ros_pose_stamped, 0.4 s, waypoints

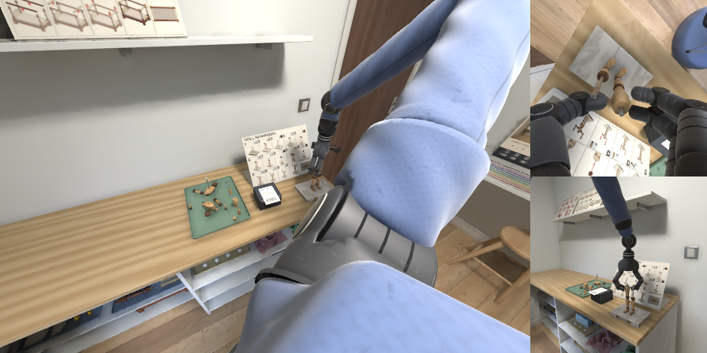R 285 -834 150, 1 4 -100, -9 100 4, 31, tips 0 -28 159, 15 26 160, -15 26 160. Base. Head -56 40. Camera 99 -81 725, 43 -63 -65, -83 -56 0
pose: {position: {x: 0.2847, y: -0.8336, z: 0.1502}, orientation: {x: -0.042, y: 0.999, z: 0.020, w: 0.008}}
gripper: {position: 0.0310}
thumb: {thumb_x: 0.0000, thumb_y: -0.0275, thumb_z: 0.1586}
index: {index_x: 0.0152, index_y: 0.0261, index_z: 0.1603}
middle: {middle_x: -0.0152, middle_y: 0.0258, middle_z: 0.1601}
base: {forward: 0.0000, left: 0.0000, turn_left: 0.000}
head: {pan: -0.981, tilt: 0.695}

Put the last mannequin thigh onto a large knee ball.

pose: {position: {x: 0.2919, y: -0.8256, z: 0.1795}, orientation: {x: -0.042, y: 0.999, z: 0.020, w: 0.008}}
gripper: {position: 0.0314}
thumb: {thumb_x: 0.0000, thumb_y: -0.0278, thumb_z: 0.1587}
index: {index_x: 0.0152, index_y: 0.0263, index_z: 0.1602}
middle: {middle_x: -0.0152, middle_y: 0.0260, middle_z: 0.1600}
head: {pan: -0.978, tilt: 0.695}
